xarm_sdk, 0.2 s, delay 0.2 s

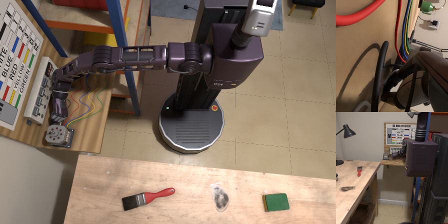R 226 -740 9, 52 -67 -52, 79 62 -1, 0, tips 12 31 105, 13 50 107, 6 37 56, -8 34 50, -18 34 45. Base. Camera 522 -292 998, -32 6 -94, 2 100 6
arm.set_servo_cartesian([226.1, -739.8, 9.3, -179.3, 58.4, 128.6])
arm.set_gripper_position(0)
arm.move_thumb(11.9, 30.7, 104.8)
arm.move_index(13.0, 49.6, 106.9)
arm.move_middle(5.6, 37.0, 55.8)
arm.move_ring(-8.5, 34.4, 49.8)
arm.move_little(-18.2, 34.2, 45.0)
base.move(0.0, 0.0, 0.0)

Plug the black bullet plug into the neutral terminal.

arm.set_servo_cartesian([221.0, -743.5, 7.3, -179.0, 58.1, 128.9])
arm.set_gripper_position(6)
arm.move_thumb(13.8, 44.8, 100.0)
arm.move_index(15.9, 31.5, 100.7)
arm.move_middle(5.6, 36.6, 53.7)
arm.move_ring(-8.7, 34.7, 48.6)
arm.move_little(-18.2, 35.3, 43.3)
base.move(0.0, -0.1, 0.0)
